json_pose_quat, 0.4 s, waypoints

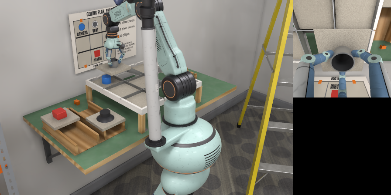R 530 -50 244, 1 0 -100, 49 87 1, 51, tips 0 -33 146, 30 18 146, -28 17 146. Base. Camera -815 957 891, 64 -61 -47, -69 -73 0
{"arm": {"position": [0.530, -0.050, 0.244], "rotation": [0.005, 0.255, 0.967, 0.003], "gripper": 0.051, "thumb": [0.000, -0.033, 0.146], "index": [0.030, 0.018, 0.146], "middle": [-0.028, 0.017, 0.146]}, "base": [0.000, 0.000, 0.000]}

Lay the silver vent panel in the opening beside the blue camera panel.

{"arm": {"position": [0.548, -0.140, 0.226], "rotation": [0.001, 0.257, 0.966, 0.002], "gripper": 0.036, "thumb": [0.000, 0.000, 0.130], "index": [-0.009, -0.009, 0.120], "middle": [0.010, -0.006, 0.122]}}
